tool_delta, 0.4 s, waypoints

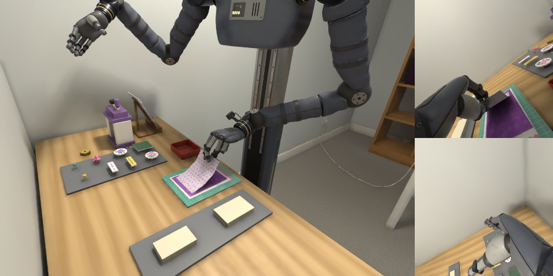R -384 50 784, 32 47 -82, -91 39 -13, 96, tips 15 -12 123, 21 106 124, 4 106 125, -13 107 122, -28 104 102. L 16 395 640, -46 82 -35, 65 57 50, 0, tips 15 -42 123, 24 -53 124, 7 -54 124, -10 -43 56, -22 -41 51. Base. Camera 477, 1 45 89, 100 -2 0

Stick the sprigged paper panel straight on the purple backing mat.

R500501500 L500503504500500500500t502490496i499504499m499504498r500500500l501501501 B500500500
